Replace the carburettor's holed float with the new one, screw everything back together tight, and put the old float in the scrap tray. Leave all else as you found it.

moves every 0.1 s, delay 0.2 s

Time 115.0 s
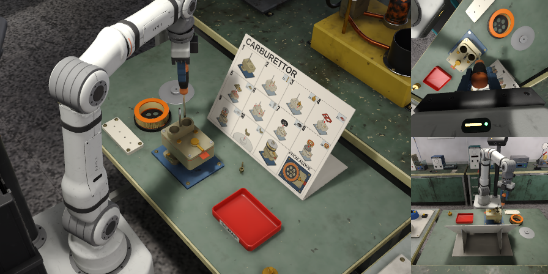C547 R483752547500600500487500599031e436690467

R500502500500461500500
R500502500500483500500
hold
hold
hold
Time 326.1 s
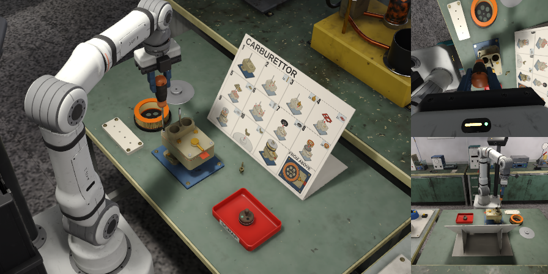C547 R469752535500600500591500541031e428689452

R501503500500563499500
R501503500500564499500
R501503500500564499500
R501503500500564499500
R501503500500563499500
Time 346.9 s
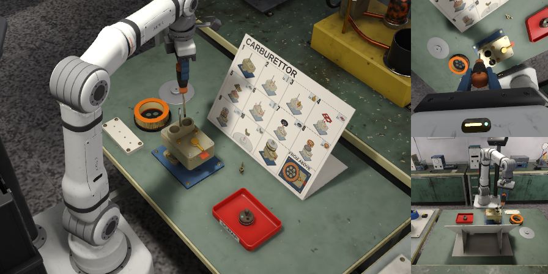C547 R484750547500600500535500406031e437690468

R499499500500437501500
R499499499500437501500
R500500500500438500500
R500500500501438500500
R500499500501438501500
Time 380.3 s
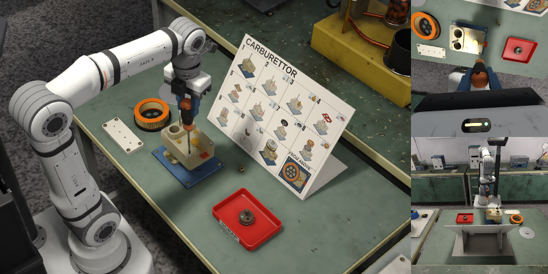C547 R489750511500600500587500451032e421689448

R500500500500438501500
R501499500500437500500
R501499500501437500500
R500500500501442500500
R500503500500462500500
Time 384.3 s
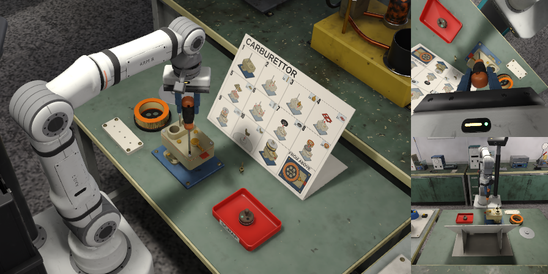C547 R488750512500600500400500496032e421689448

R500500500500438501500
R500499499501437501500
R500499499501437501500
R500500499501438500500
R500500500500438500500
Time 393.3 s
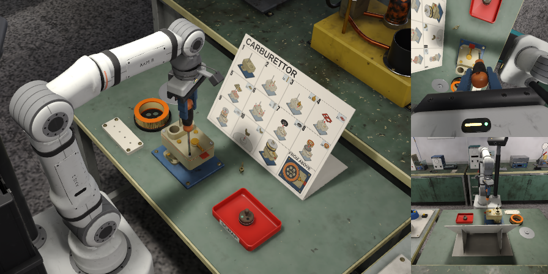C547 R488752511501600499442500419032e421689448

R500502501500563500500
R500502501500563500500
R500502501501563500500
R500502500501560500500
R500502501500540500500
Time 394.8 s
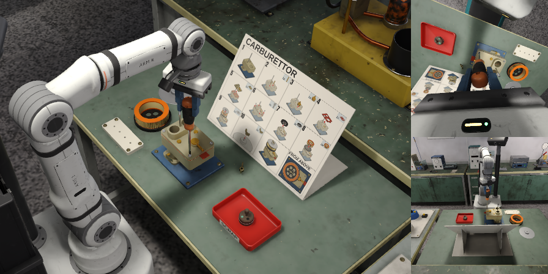C547 R489751511500600500407500537032e421689448

R500500500500438501500
R499500500500438500500
R499500500500438500500
R500499499500438501500
R501500499500438501500
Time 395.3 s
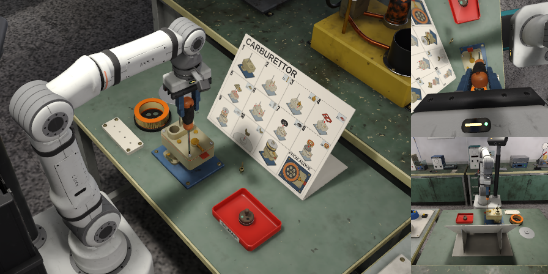C547 R488751512500600500422500437032e421689448

R501500499501437501500
R500500500501437500500
R500499500500438500500
R500500500500438500500
R500500500500438501500
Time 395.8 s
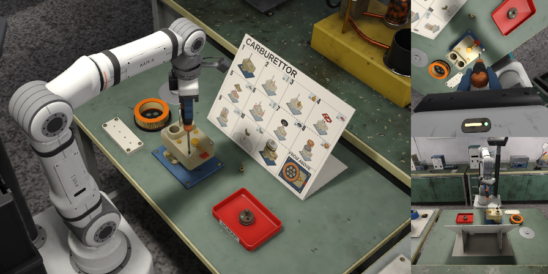C547 R489751511500600500519500402032e421689448

R500500499500437501500
R500499500500437500500
R500499500500438500500
R500499500500438500500
R501500500500438501500
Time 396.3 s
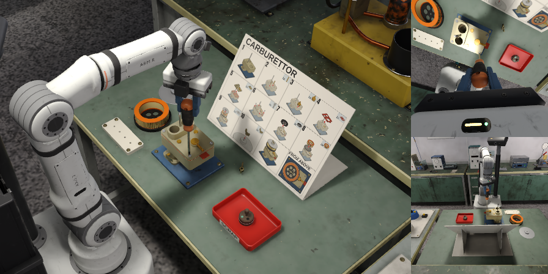C547 R489751511500600500596500471032e421689448

R501500500501437501500
R500500500501438501500
R500500500501442500500
R500503501500461500500
R500506500500487500500
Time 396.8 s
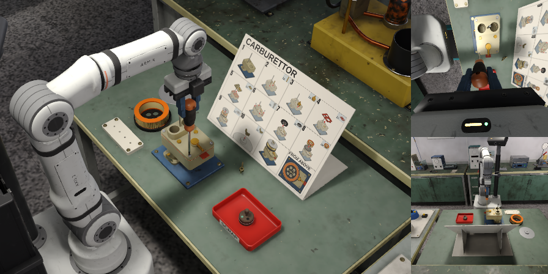C547 R489751511500600500572500570032e421689448

R500505500500521500500
R500502499500546499500
R500502500500560500500
R500502500499563500500
R500502500499564500500
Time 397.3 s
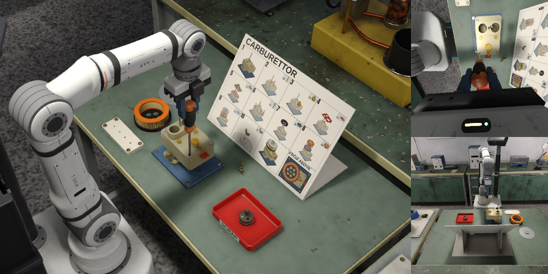C547 R489752511500600500582500558032e421689448

R499502500500564500500
R499502500500563500500
R499502500500563500500
R500502501500563501500
R500502500500564501500
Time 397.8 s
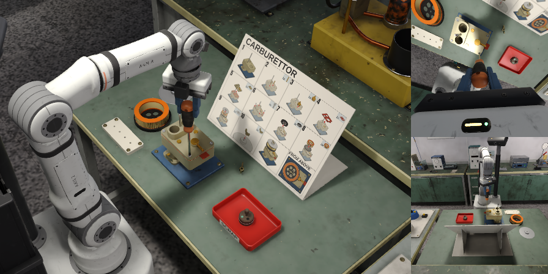C547 R489752511501600500589499455032e421689447

R499502500500564500500
R499502501500564500500
R499502501500563500500
R500502501500563501500
R500502501501563500500
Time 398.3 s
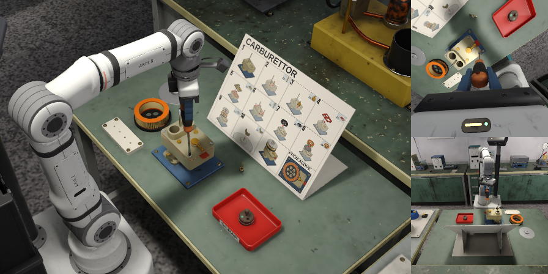C547 R489752511501600500502499400032e421689447

R499502501501564500500
R500502501501564500500
R500502501501564500500
R500502501501563500500
R500502501500563500500
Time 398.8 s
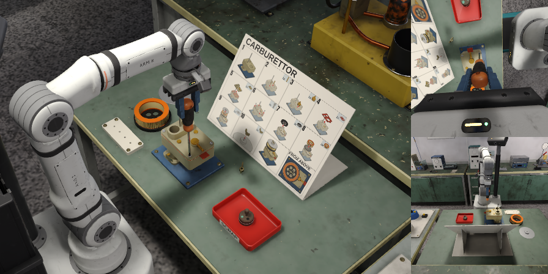C547 R489752511500600499413500451032e421689448

R500502501500563500500
R500502501500560500500
R500502500501540500500
R500502500501518500500
hold
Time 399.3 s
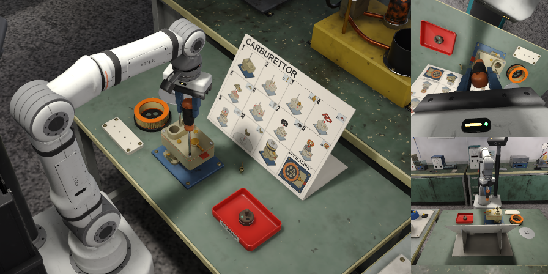C547 R489752511500600499413500550032e422689448

hold
R500499501
R500496501500496500500
R500495501500476500500
R500497500501454500500
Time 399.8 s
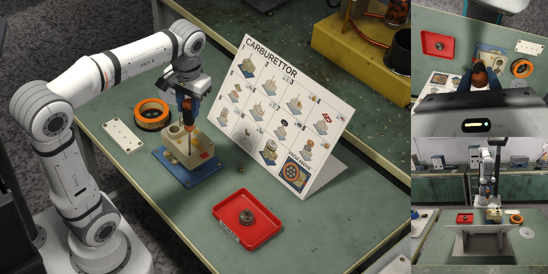C547 R489751512500600500416500554032e421689448

R500499499501441501500
R500500499500438501500
R500500500500438500500
R499500500500438500500
R499500500500438501500
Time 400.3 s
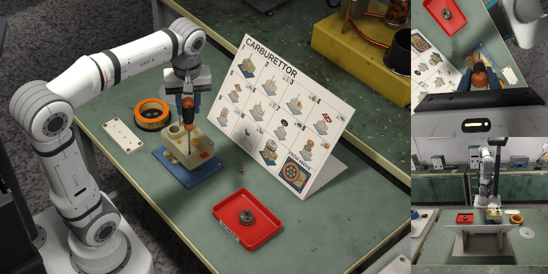C547 R489751511500600500403500475032e421689448

R500500500500437501500
R500500500501437501500
R500499499501438501500
R500499499500438500500
R501500500500438500500
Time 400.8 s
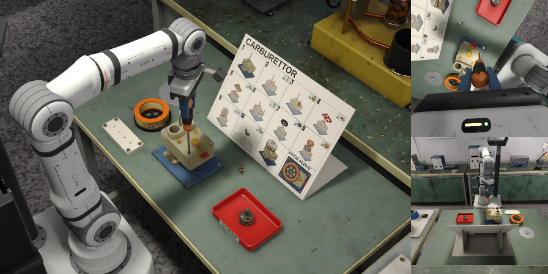C547 R488751511500600500477500403032e421689448

R500500500500438500500
R500500500500438501500
R500499500500437500500
R501499500500437500500
R500499499500438500500
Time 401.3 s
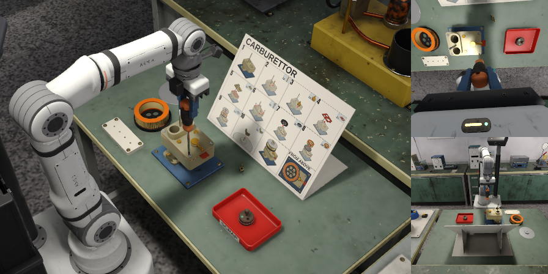C547 R488751511500600500574500433032e421689448

R500500500500438501500
R500500500500438501500
R501500500501437501500
R501500500501437500500
R500500500501441500500
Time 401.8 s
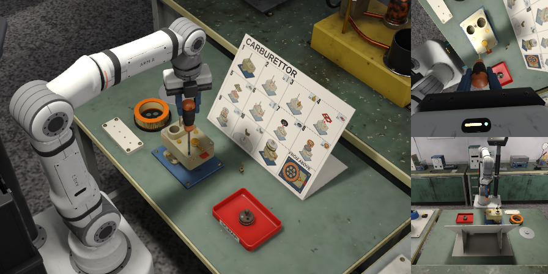C547 R489751511500600500594500534032e421689448

R500503501500462500500
R500505500500488500500
R500505500500521500500
R499502500500546500500
R500502500499560500500
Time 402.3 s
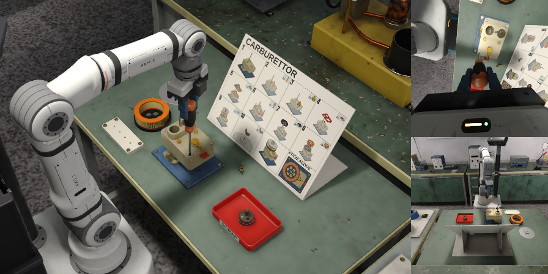C547 R489752511500600500556500583032e421689448

R500502500499563500500
R500502500500563500500
R499502499500563500500
R499502500500564500500
R499502500500564500500
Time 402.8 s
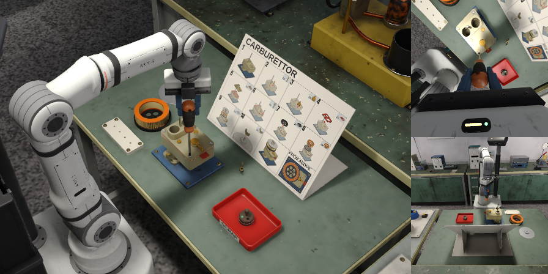C547 R489752511501600500600499497032e421689448

R499502500500564500500
R500502500500563501500
R500502501500563501500
R499502501500563501500
R499502501500564500500
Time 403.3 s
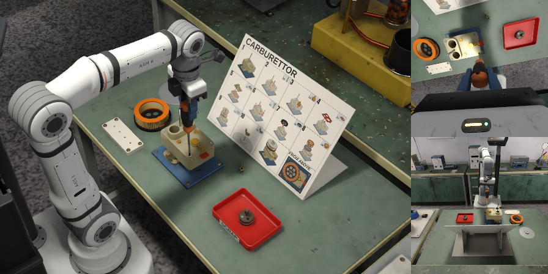C547 R489752511501600500544499410032e421689447

R499502501501564500500
R500502501501563500500
R500502501501563500500
R500502501501564500500
R500502501501564500500
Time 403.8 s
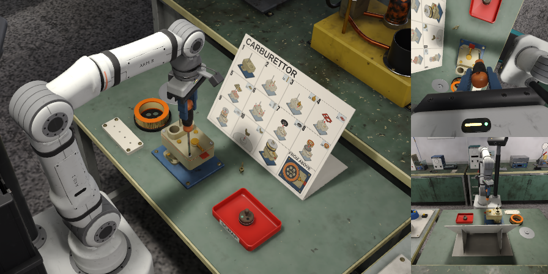C547 R488752511501600499442500419032e421689448

R500502501500563500500
R500502501500563500500
R500502501500564500500
R500502501501560499500
R500502501500540500500
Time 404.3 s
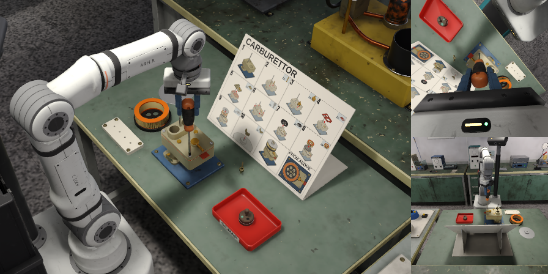C547 R489752511500600499401500513032e421689448

hold
hold
R500502500501501500500
hold
hold
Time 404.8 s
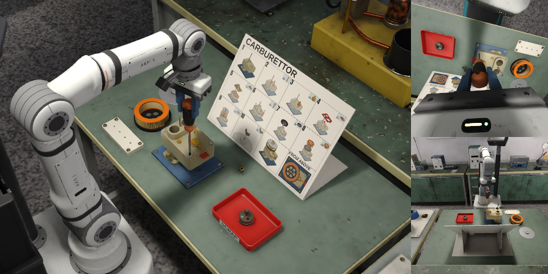C547 R489752512500600499417500555032e422689448

R500499501
R500496501500496500500
R500495500501476500500
R500497500501454500500
R500499499501441501500
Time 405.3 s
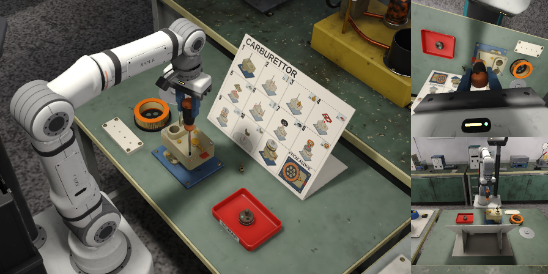C547 R489751512500600499414500552032e422689448

R500500500500438501500
R500500500500438501500
R499500500500438500500
R499500500500438500500
R500499499501438500500
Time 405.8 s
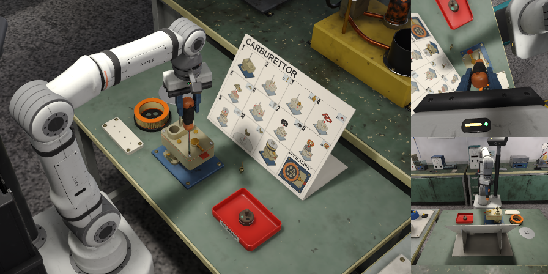C547 R489751512500600500411500455032e421689448

R500499499500438501500
R500500499500438501500
R500500500500437501500
R500500500501437501500
R501499500500438500500
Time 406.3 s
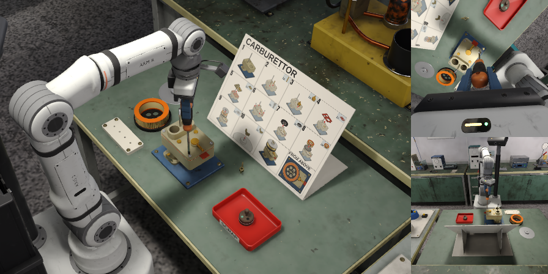C547 R488751511500600500497500400032e421689448

R501500500500438500500
R500500500500438500500
R500500500500437501500
R500499500501437500500
R501499500501438500500
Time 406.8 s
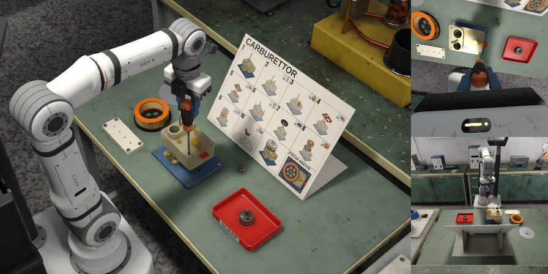C547 R489751511500600500587500450032e421689448

R500500500500438500500
R500500500500438500500
R500500500500437501500
R500500500500441501500
R500503500500461500500
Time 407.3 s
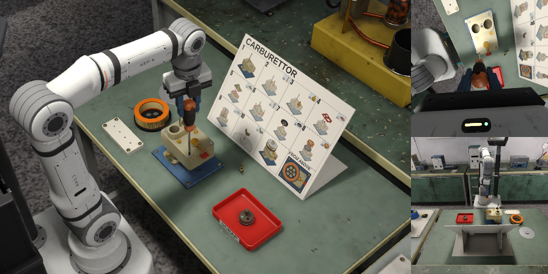C547 R489751511500600500585500553032e421689448

R500506500500488500500
R500504499500521500500
R500502500500546500500
R500502500500560500500
R500502500500563500500
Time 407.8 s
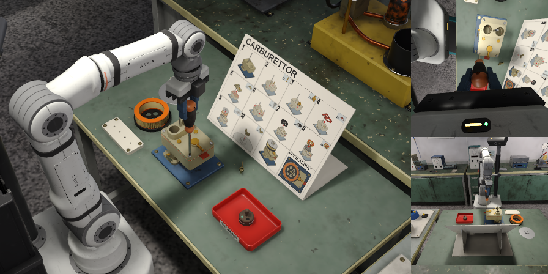C547 R489752511500600500568500573032e421689448

R500502500500564500500
R500502500499564500500
R499502500500563500500
R499502500500563500500
R499502500500564500500
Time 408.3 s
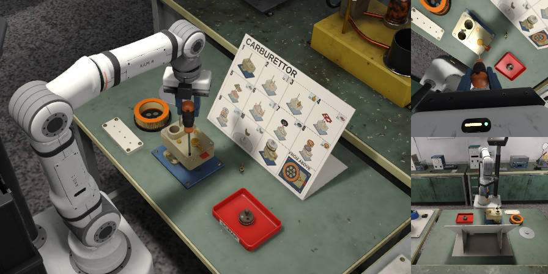C547 R489752511501600500597499475032e421689448

R500502501500564501500
R500502501500563501500
R499502501500563500500
R499502501500563500500
R499502500501564500500
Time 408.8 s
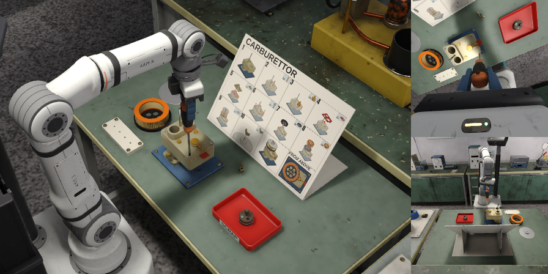C547 R489752511501600500524499403032e421689448

R500502500501564501500
R500502501501564500500
R500502502500563500500
R500502502500564500500
R500502501501564500500
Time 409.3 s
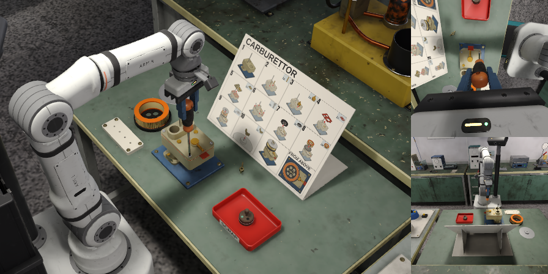C547 R488752511501600499426500433032e421689447

R500502500501565500500
R500502500501565500500
R501503501500561500500
R501503501500541500500
R500503501500520500500
